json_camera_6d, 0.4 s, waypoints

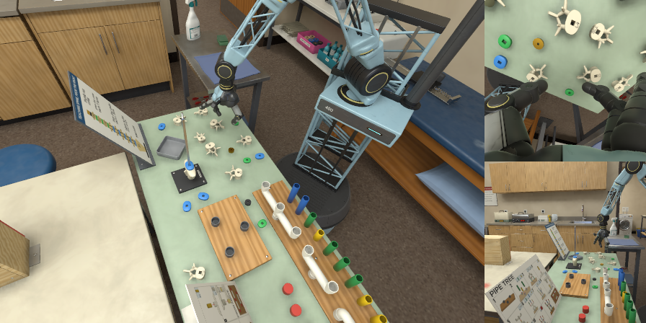R -77 -210 1171, -6 57 82, -81 -50 29, 63, tips 0 -44 169, 30 125 157, 0 42 172, -30 124 157. Base. Camera 934, 8 -62 -78
{"arm": {"position": [-0.077, -0.210, 1.171], "rotation": [-0.577, 0.649, -0.496, -0.814, -0.503, 0.290], "gripper": 0.063, "thumb": [0.000, -0.044, 0.169], "index": [0.030, 0.125, 0.157], "middle": [0.000, 0.042, 0.172], "ring": [-0.030, 0.124, 0.157]}, "base": [0.000, 0.000, 0.000]}

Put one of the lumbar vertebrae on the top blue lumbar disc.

{"arm": {"position": [-0.088, -0.237, 1.216], "rotation": [-0.923, 0.281, -0.264, -0.380, -0.773, 0.508], "gripper": 0.063, "thumb": [0.000, -0.044, 0.169], "index": [0.030, 0.125, 0.157], "middle": [0.000, 0.042, 0.172], "ring": [-0.030, 0.124, 0.157]}, "base": [0.000, 0.000, 0.000]}
